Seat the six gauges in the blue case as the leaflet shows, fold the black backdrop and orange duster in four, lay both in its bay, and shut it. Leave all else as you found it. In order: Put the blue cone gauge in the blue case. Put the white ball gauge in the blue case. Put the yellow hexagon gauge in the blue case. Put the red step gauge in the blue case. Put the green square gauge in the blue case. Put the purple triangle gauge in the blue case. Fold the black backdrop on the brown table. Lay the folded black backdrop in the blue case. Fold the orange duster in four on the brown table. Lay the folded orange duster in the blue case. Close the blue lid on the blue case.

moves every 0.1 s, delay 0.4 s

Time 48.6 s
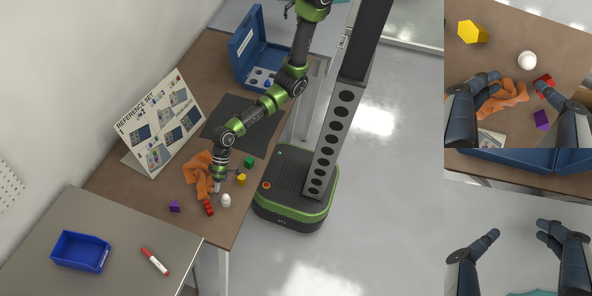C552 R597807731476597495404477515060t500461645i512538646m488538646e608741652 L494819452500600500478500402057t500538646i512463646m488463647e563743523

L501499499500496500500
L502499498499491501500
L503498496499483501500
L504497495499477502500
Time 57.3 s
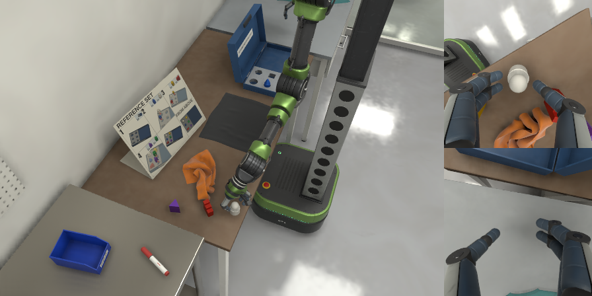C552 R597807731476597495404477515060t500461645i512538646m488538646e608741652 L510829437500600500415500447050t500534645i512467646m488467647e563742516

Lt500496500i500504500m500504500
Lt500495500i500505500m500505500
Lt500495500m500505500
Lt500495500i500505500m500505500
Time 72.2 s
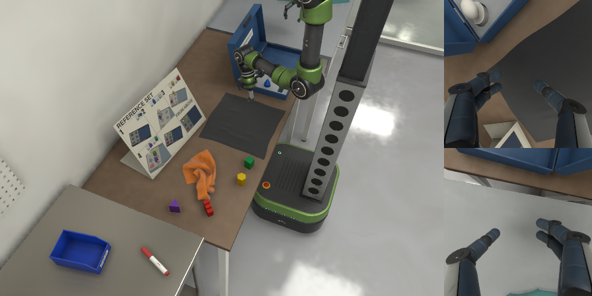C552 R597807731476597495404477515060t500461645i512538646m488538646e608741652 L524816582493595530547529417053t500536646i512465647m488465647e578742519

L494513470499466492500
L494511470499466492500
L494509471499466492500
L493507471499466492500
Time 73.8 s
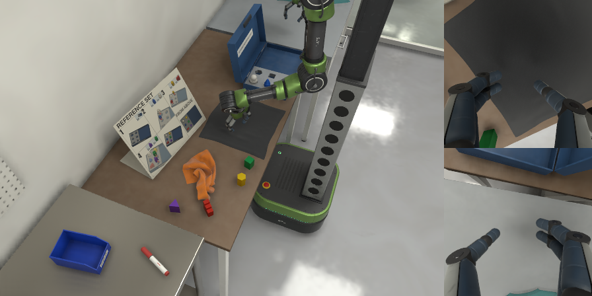C552 R597807731476597495404477515060t500461645i512538646m488538646e608741652 L514826541494599514582497558053t500536646i512465647m488465647e584742529

L498495463498466495500
L499495463498466495500
L501495462498466495500
L501495461498465495500
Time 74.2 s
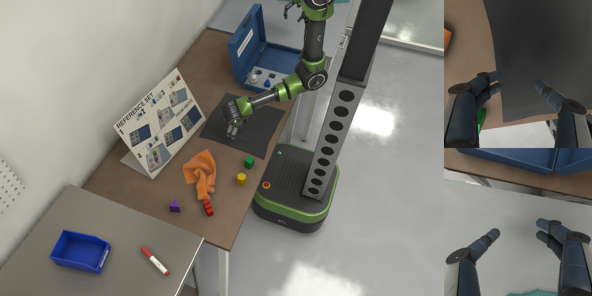C552 R597807731476597495404477515060t500461645i512538646m488538646e608741652 L513824527496599511546492588053t500536646i512465647m488465647e583742533

L502496461498465496500
L502496461498465497500
L504496461497466497500
L504496460497466497500
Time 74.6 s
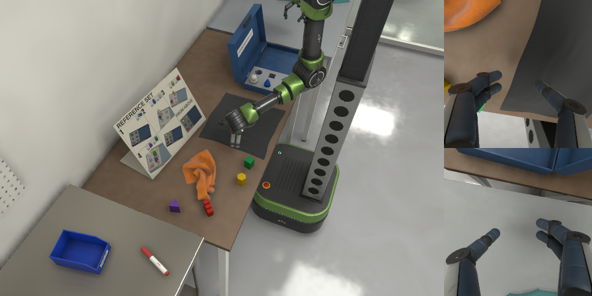C552 R597807731476597495404477515060t500461645i512538646m488538646e608741652 L512823516498600508512492599053t500536646i512465647m488465647e582742535

L505495460497466497500
L505495460497465498500
L505494461497465499500
L505494461497465499500
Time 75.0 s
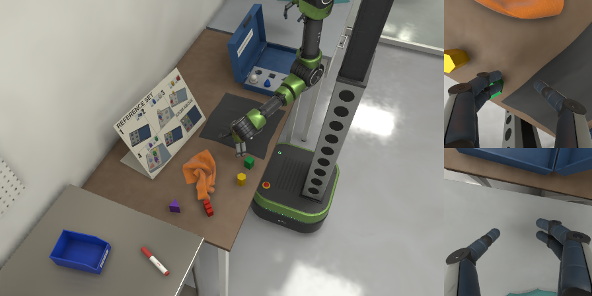C552 R597807731476597495404477515060t500461645i512538646m488538646e608741652 L513821501500600505465495593053t500536646i512465647m488465647e580742538

L506493461498466499500
L506493462498467499500
L506493464498469500500
L505494469498473500500
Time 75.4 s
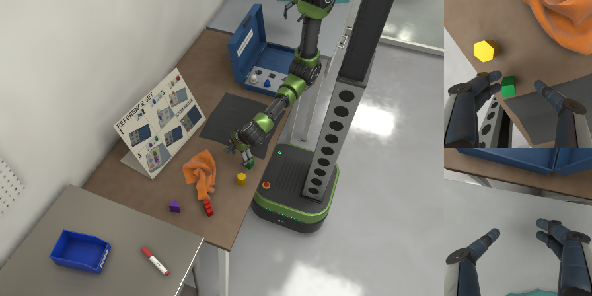C552 R597807731476597495404477515060t500461645i512538646m488538646e608741652 L515819487500600503429498571053t500536646i512465647m488465647e578742539

L504495476498479500500
L503496485498486500500
L502498492
hold
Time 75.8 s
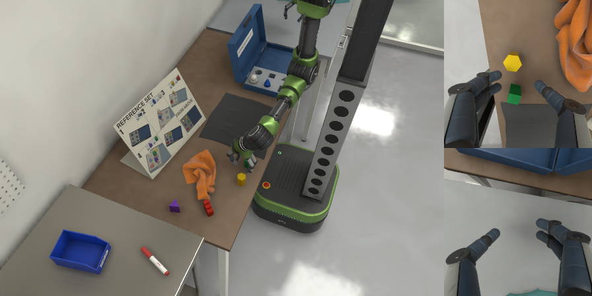C552 R597807731476597495404477515060t500461645i512538646m488538646e608741652 L517817476500600502410499543053t500536646i512465647m488465647e576742539

hold
hold
hold
hold
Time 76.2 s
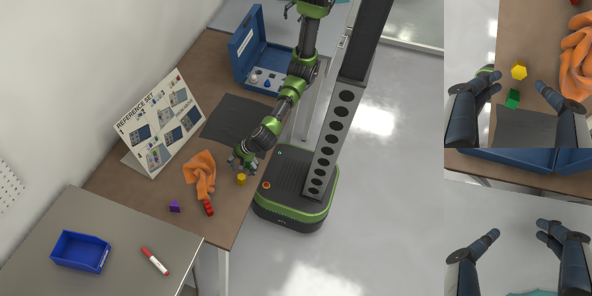C552 R597807731476597495404477515060t500461645i512538646m488538646e608741652 L517816471500600500404500528053t500536646i512465647m488465647e576742539

hold
L500500500500496500500
L500500501500492500500
L499500501500486500500
L499500501500482500500
L500500501500482500500
L500500501500485500500
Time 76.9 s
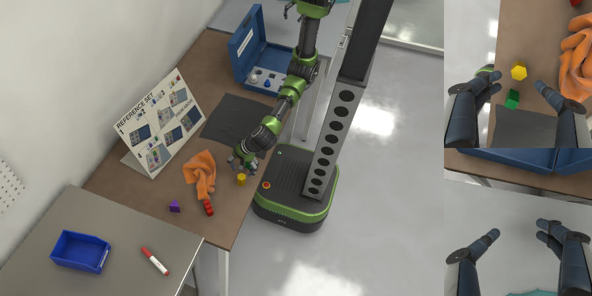C552 R597807731476597495404477515060t500461645i512538646m488538646e608741652 L517816471500600500403500526053t500536646i512465647m488465647e576742539

L500500500500491501500
hold
L501500499
hold
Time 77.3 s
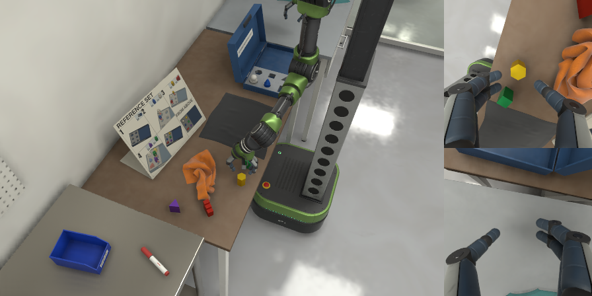C552 R597807731476597495404477515060t500461645i512538646m488538646e608741652 L517816472500600500400500504053t500536646i512465647m488465647e578742542

hold
L501506499t500498499i500501500m500501500
L501512499500499500500t500492498i500505499m500505499
L501520499t500497500i500502500m500502500
L501525499t500492499i500506499m500506499
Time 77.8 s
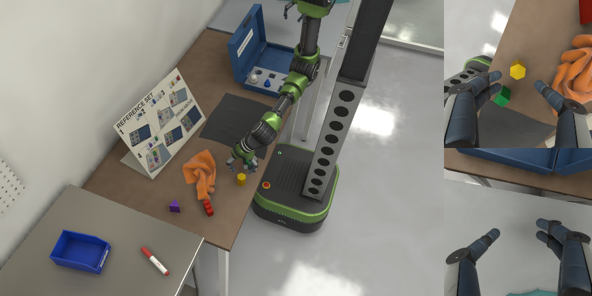C552 R597807731476597495404477515060t500461645i512538646m488538646e608741652 L517816472500600500400500501053t500536646i512465647m488465647e579742543

L501526499t500502501i500500501m500500501
L501524499
L500521499
L501518499t500502500i500499500
